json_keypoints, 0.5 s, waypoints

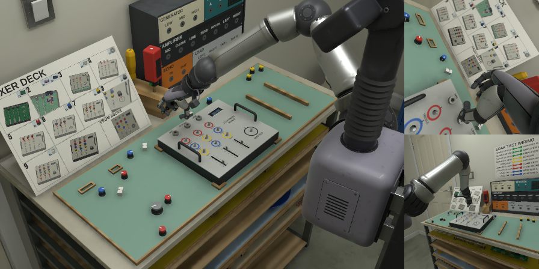R 589 -146 110, 0 0 -100, 99 16 0, 17, tips 11 18 91, 14 60 92, 6 36 58, -8 34 50. Base. Camera -80 752 970, 42 -65 -64, -84 -54 0
{"arm": {"points": [588.9, -145.7, 230.4, 570.5, -148.9, 110.4, 607.2, -142.9, 110.4], "thumb": [11.3, 18.3, 91.1], "index": [14.5, 59.8, 91.8], "middle": [5.7, 36.2, 57.5], "ring": [-8.2, 34.4, 50.5]}, "base": [0.0, 0.0, 0.000]}

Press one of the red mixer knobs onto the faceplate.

{"arm": {"points": [589.0, -146.1, 240.4, 570.2, -148.9, 120.4, 607.5, -142.9, 120.4], "thumb": [12.4, 18.2, 90.7], "index": [14.5, 61.1, 91.7], "middle": [5.2, 36.5, 61.6], "ring": [-8.2, 34.0, 54.9]}, "base": [0.2, -0.2, 0.000]}
